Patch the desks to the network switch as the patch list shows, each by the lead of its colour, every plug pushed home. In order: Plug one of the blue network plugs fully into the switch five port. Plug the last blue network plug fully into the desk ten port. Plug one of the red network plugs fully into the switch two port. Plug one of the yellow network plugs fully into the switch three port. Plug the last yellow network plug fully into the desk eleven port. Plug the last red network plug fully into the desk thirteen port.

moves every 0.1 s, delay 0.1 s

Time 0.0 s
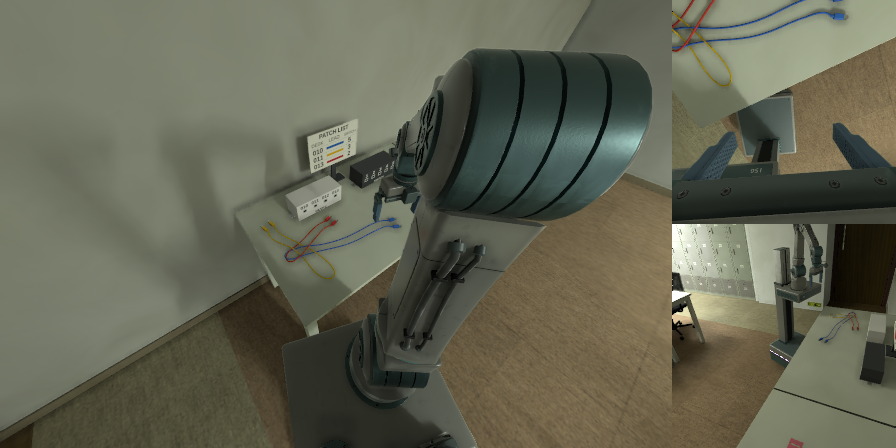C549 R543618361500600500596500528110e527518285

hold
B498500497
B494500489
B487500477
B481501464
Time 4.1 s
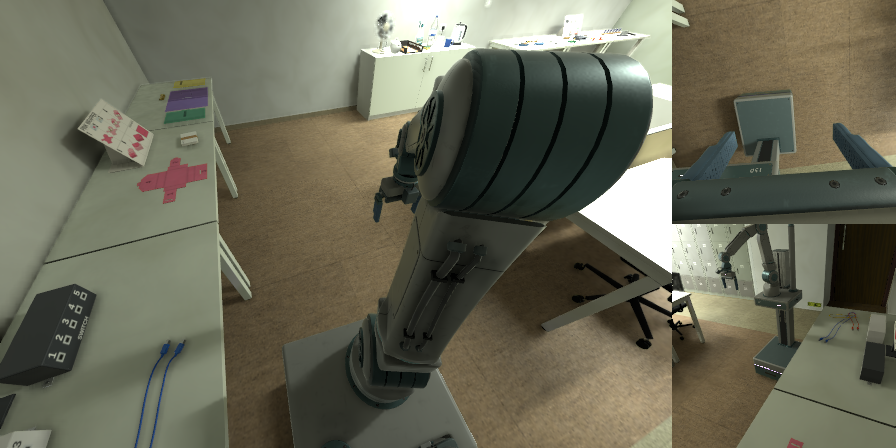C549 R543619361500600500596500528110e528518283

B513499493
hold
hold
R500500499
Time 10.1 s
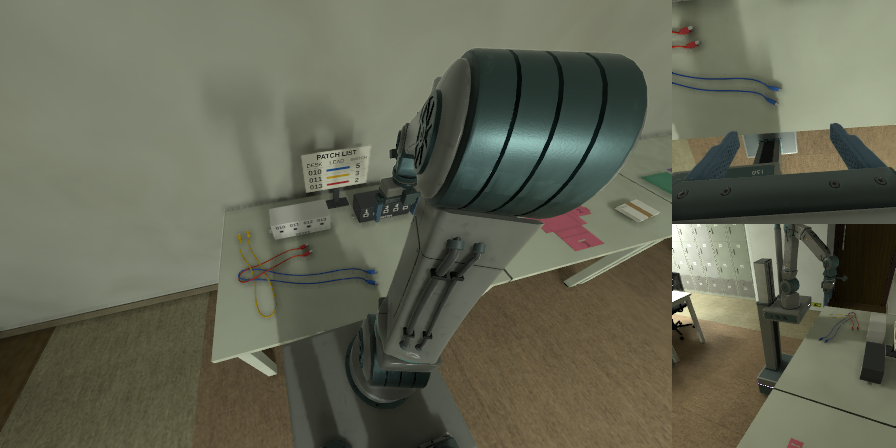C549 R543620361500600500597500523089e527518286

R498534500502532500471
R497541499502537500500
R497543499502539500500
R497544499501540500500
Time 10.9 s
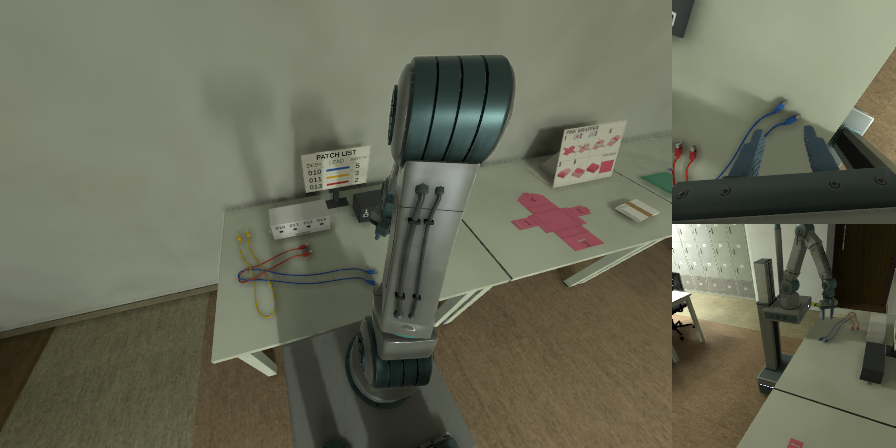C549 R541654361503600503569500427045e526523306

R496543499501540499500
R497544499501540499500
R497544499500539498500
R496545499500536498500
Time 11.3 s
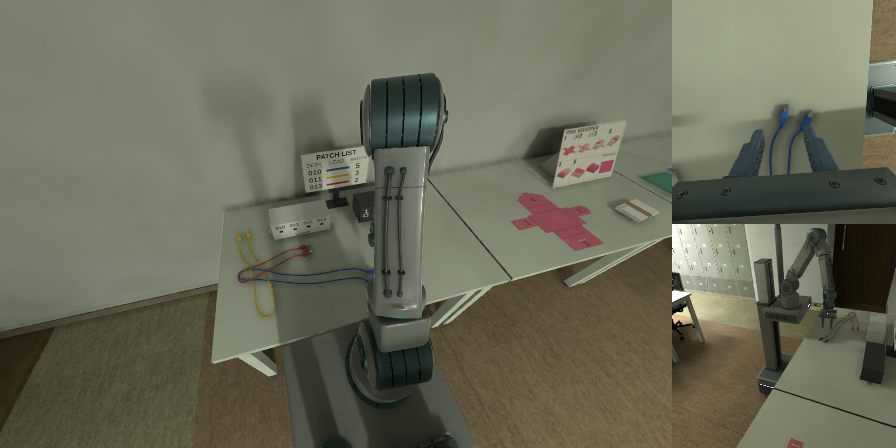C549 R540672360507600501517500402045e521532324

R493545498500530499500
R493537498500519500500
R494526498500509500500
R496513499
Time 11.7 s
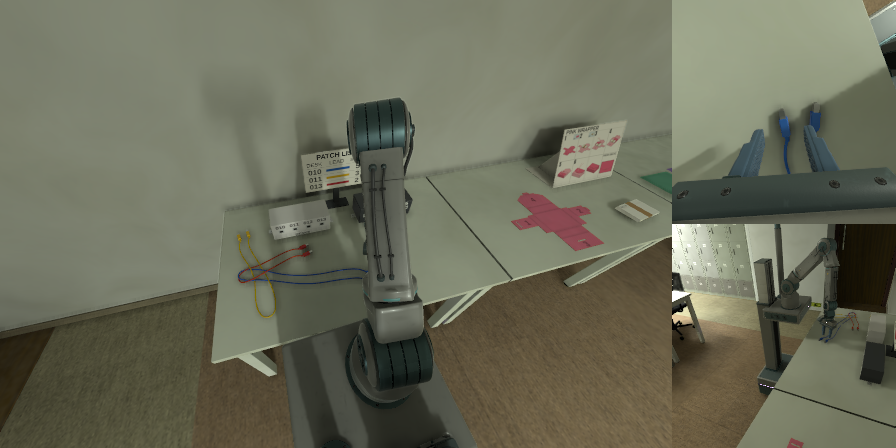C549 R537689360508600498481499402045e517545340

hold
hold
hold
hold
R502503500500497500482
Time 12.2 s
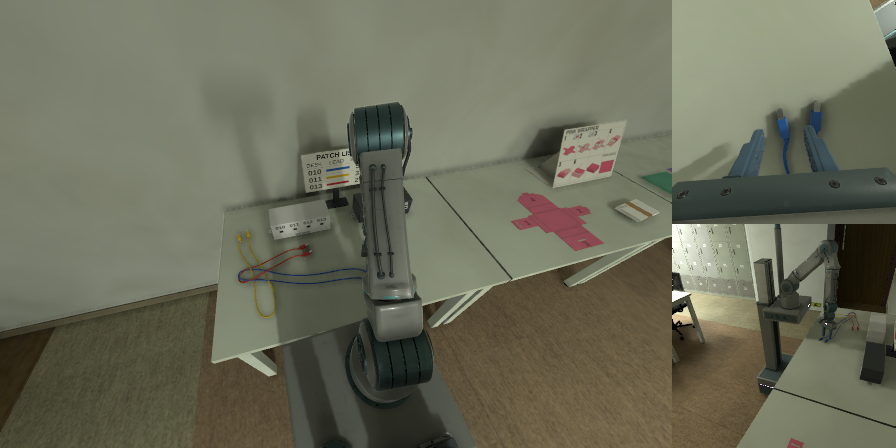C549 R536691360508600498480500402045e518548343

R504508500500493500500
R505516501501491500500
R505521501501491500500
R503520501500494500500
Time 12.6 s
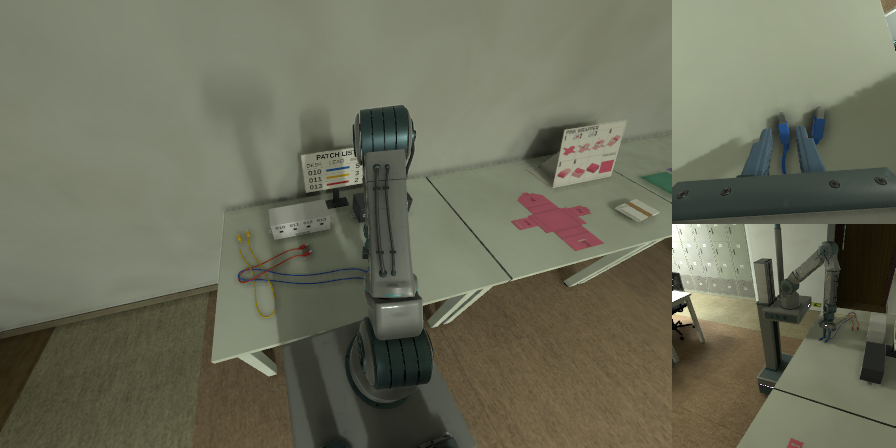C549 R538695360509600499488500401027e521550345

R501515500
R500508500
hold
hold
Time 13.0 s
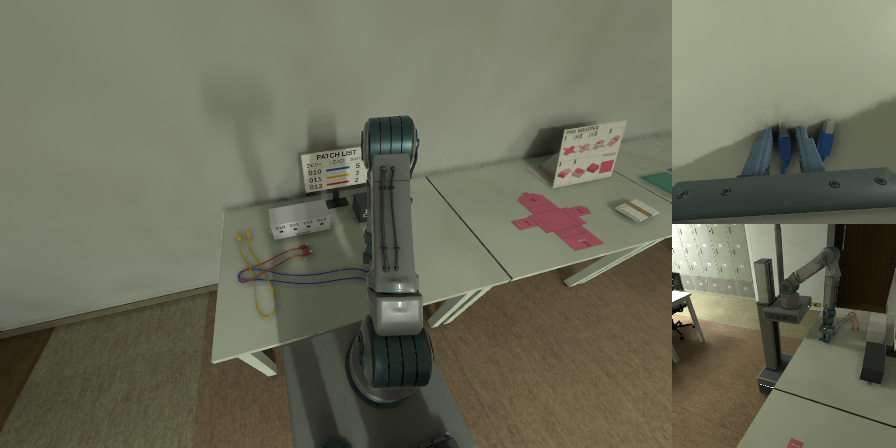C549 R539701360509600499493500400027e525556350

hold
R500500500500500500474
hold
hold
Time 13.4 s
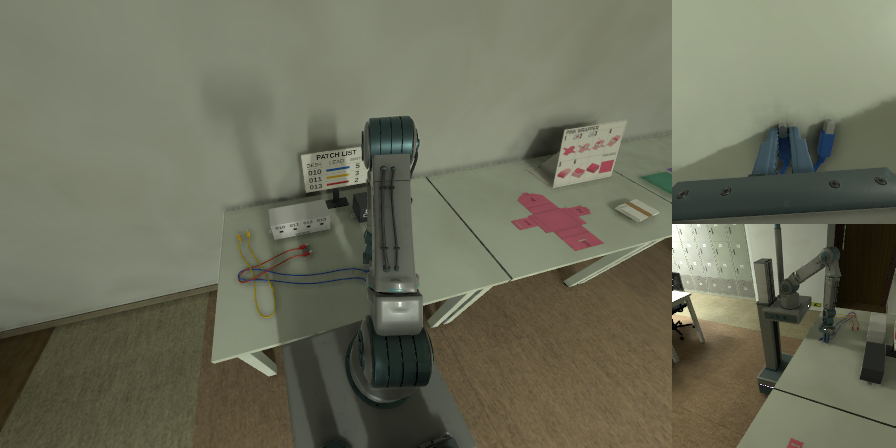C549 R539701360509600499493500400012e525556350

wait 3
R501490500
R505480500500503500500
R520477501500513501500
R537481503500523501500
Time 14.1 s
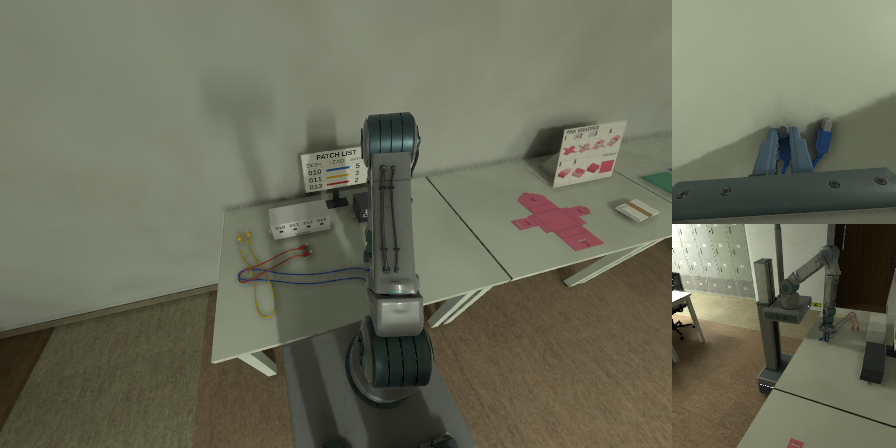C549 R540697360509600499492500400012e524552347

R550489505500530501500
R554496505500532501500
R555501505500534501500
R556502505501534501500
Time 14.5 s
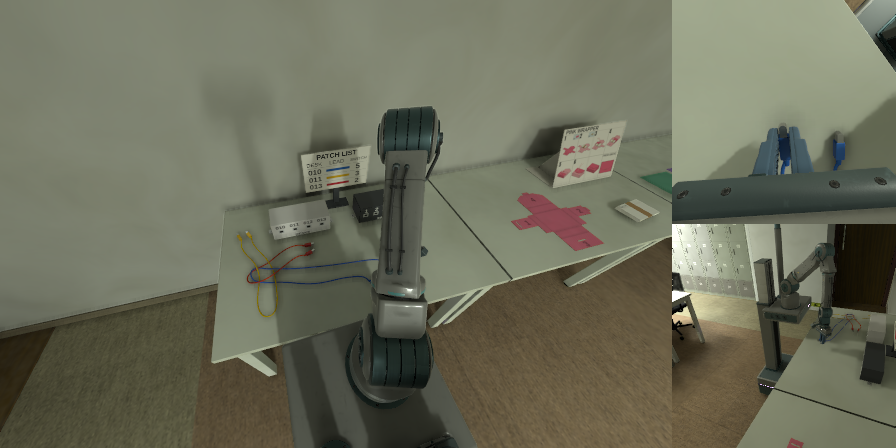C549 R558692361506600497454500411012e533550345

R555502503501534500500
R553502500501534500500
R548503493501535500500
R542504484501535500500
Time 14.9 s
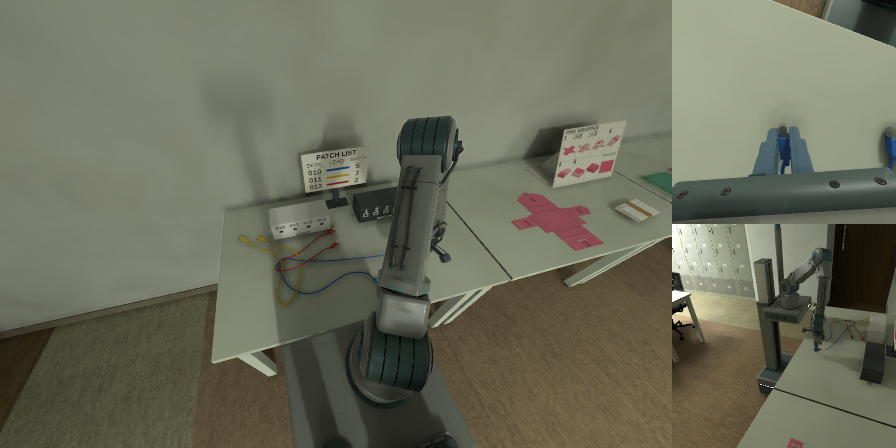C549 R581693362503600495417500444012e544555347

R528506470501531500500
R514508459501526500500
R503508454500518500500
R498507457500510500500
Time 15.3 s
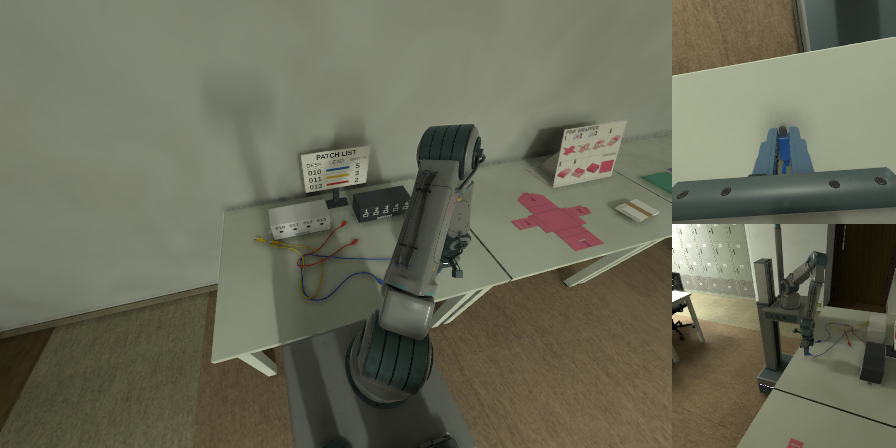C549 R593695351501600496401500486012e555558345

R496506466500504500500
R497504475
R499502486
hold
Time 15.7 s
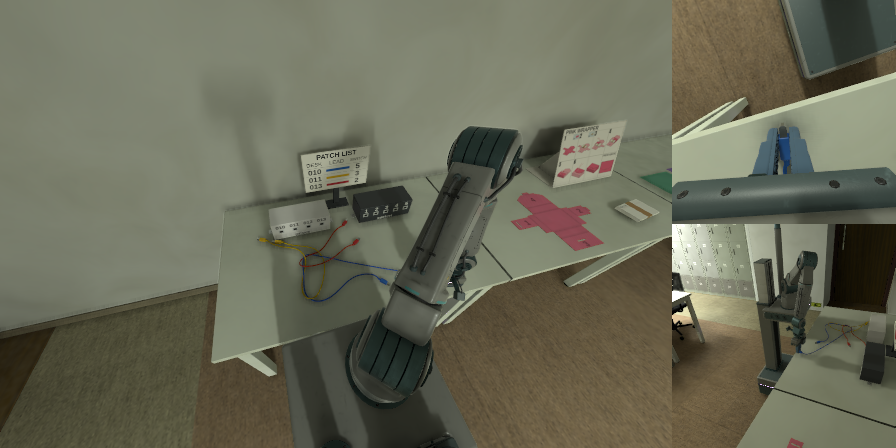C549 R592698336500600496400500496012e566555337

hold
hold
R500500500500501500500
hold
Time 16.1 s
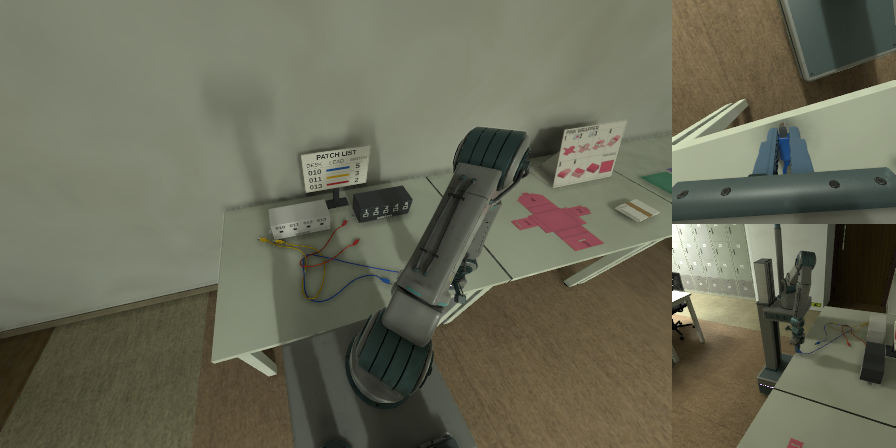C549 R592698334500600496400500496012e567555336

hold
hold
R500500499
R502502492
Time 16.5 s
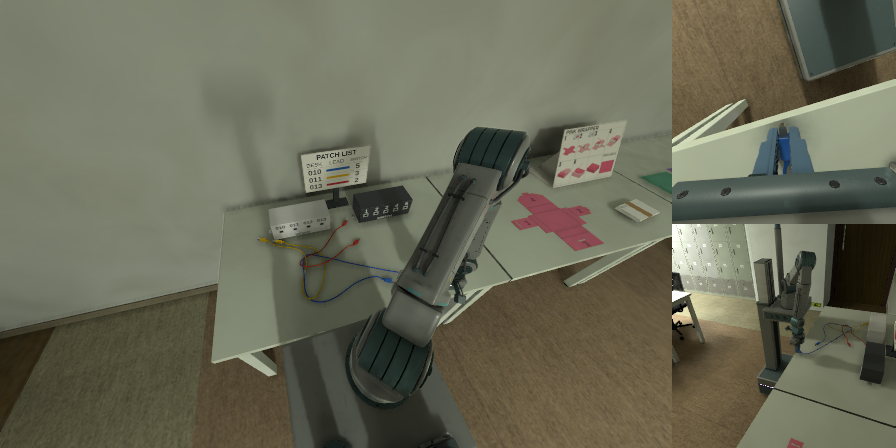C549 R592698334500600496400500497012e567555336

R504504485
R506506481
R506505482
R504503488
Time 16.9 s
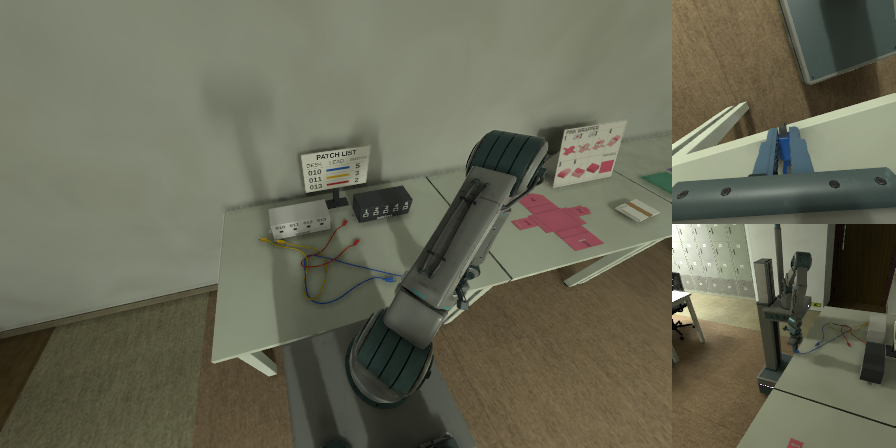C549 R593700329500600496400500497012e574555332

hold
hold
hold
hold
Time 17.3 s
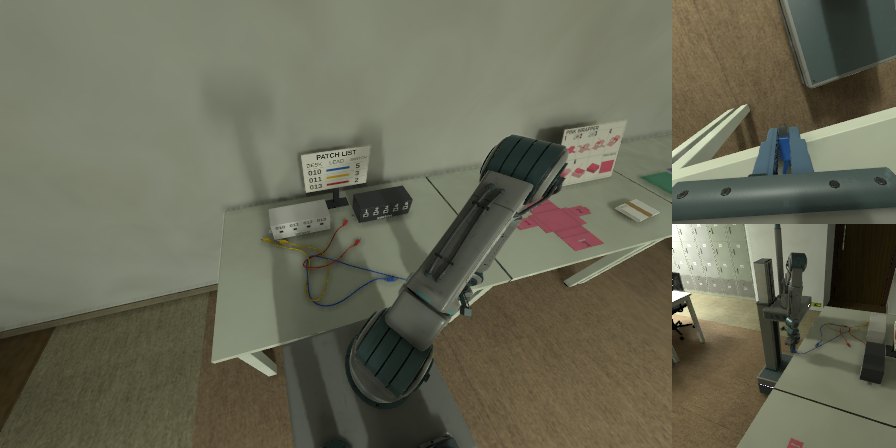C549 R594700326500600496400500497012e577555329

R495499499500493500500
R489499497500486500500
R485499495500481499500
R483500495500479500500
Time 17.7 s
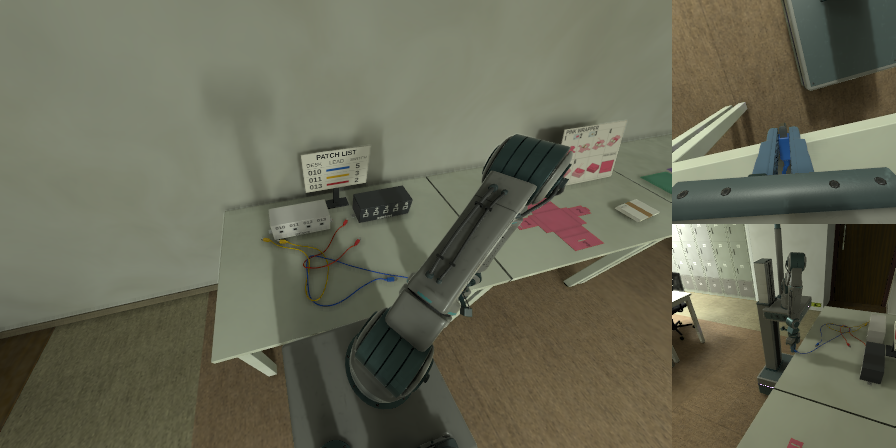C549 R592700326500600496401500487012e578555327

R484501496500480500500
R486502497500483500500
R492501498501490500500
hold
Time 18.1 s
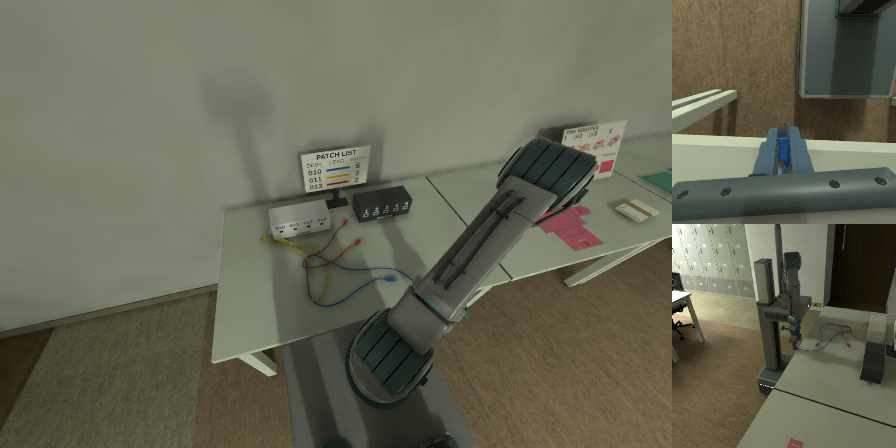C549 R586701324502600496408500460012e582554322

hold
hold
R500499499499500507517
R499498499500500515500e492501510
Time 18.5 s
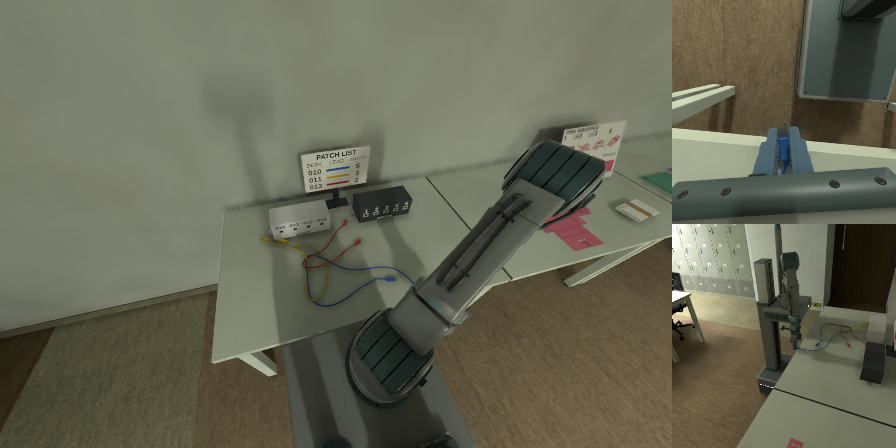C549 R585701324502600497410500457012e584554321

R498499501500502526500e506511506
R497501499499504536500
R498501498498506541500
R497501500498508543500
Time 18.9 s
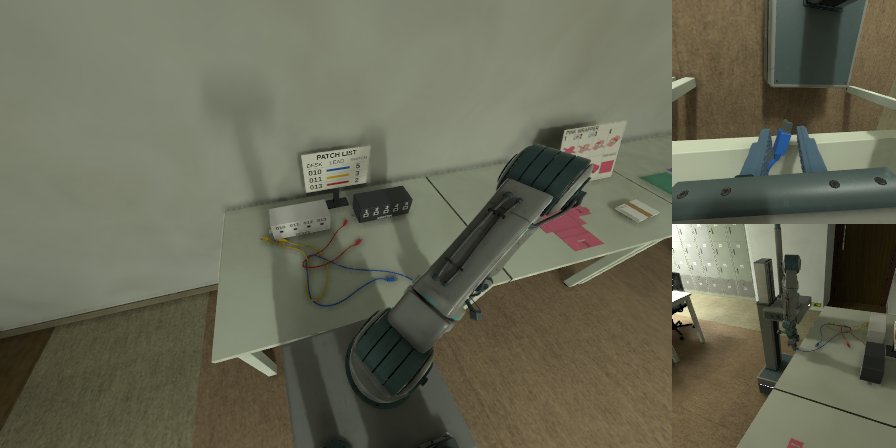C549 R584701324468595497414469460029e586559324

R497500500495509543500
R497499499491509543500
R497499500487507542500e531574493
R497499501486505539500
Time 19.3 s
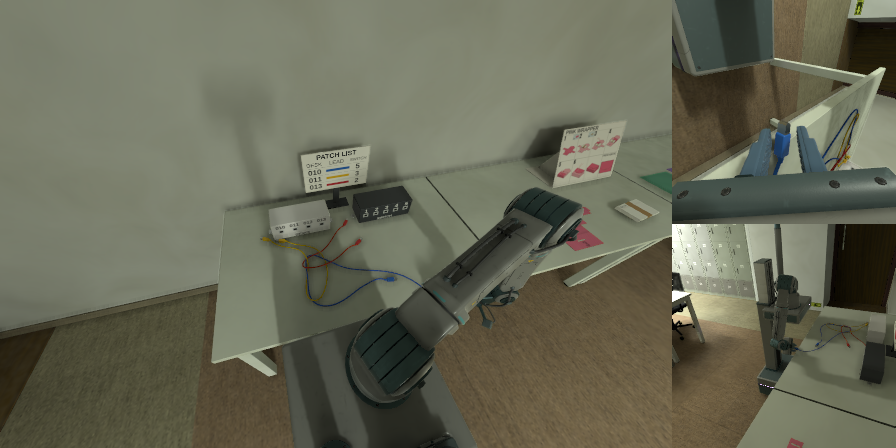C549 R583701323419559498444422474029e601584323

R497499502488503529500
R497499503492502519500
R497499503496501510500
hold
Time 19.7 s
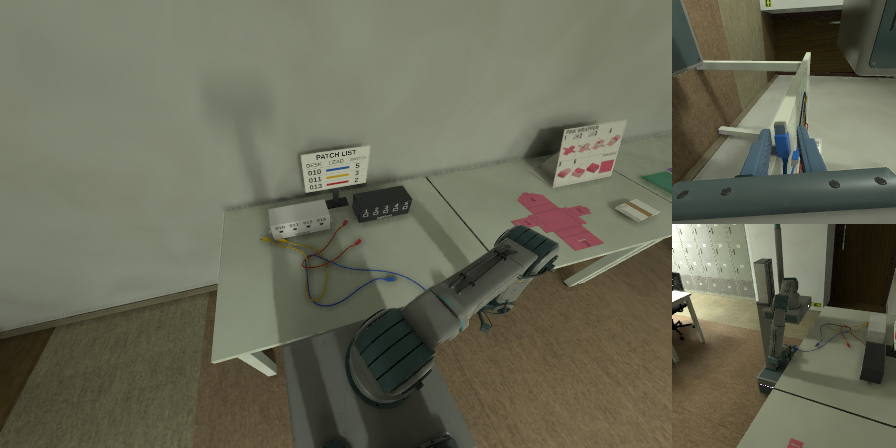C549 R583701324402519496481402491029e608608321

hold
hold
hold
hold
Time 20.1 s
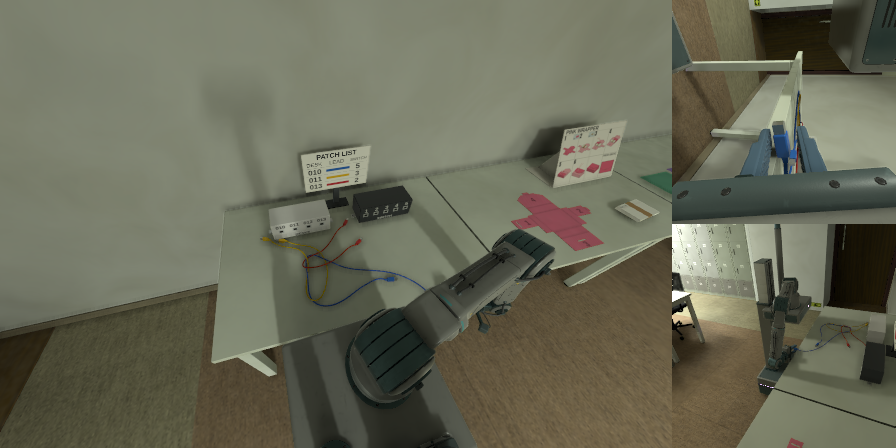C549 R582701324401516496484402492029e608610321

hold
hold
hold
hold
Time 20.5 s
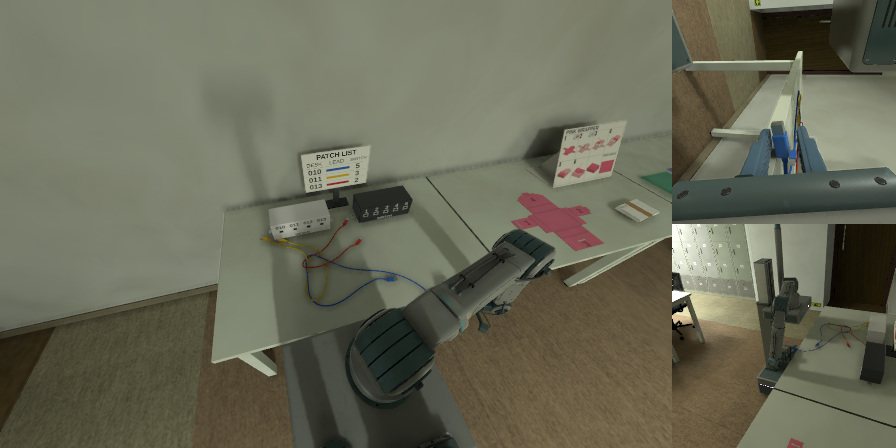C549 R582701324401516496484402492029e608610321

hold
hold
hold
hold
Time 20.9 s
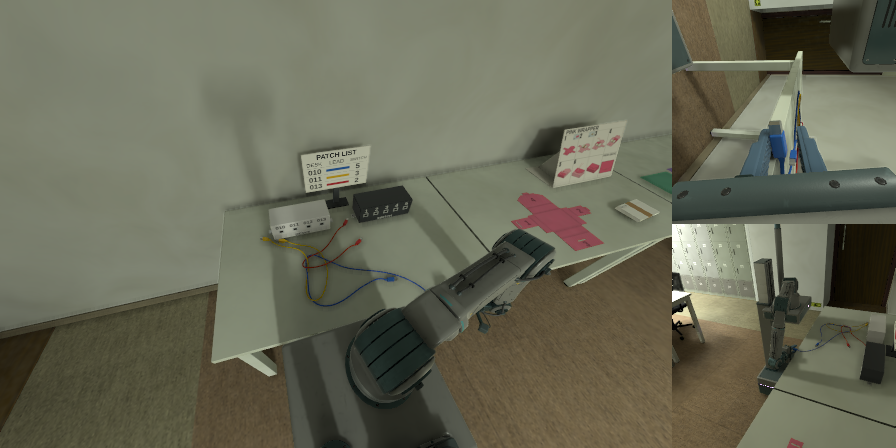C549 R582701324401516496484402492029e608610321

R500500500500500500472
hold
hold
hold
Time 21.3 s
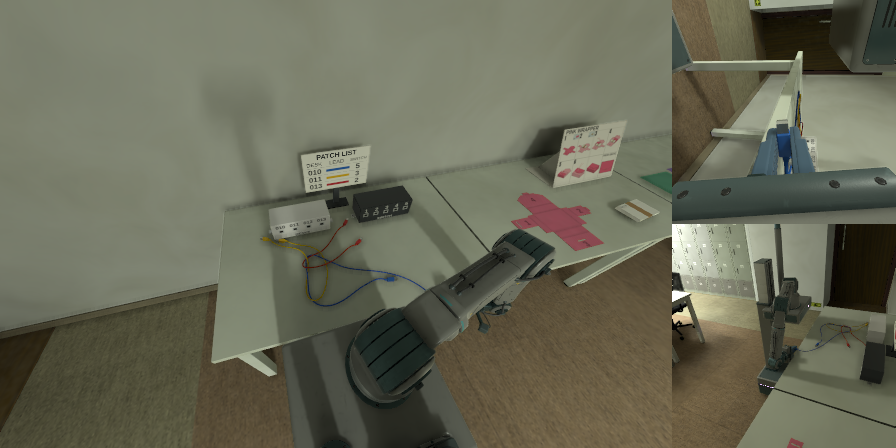C549 R582701324401516496484402492013e608610321

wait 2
R500494500502501495500
R500488500505500489500
R500479501509499481500
R500473503513497474500
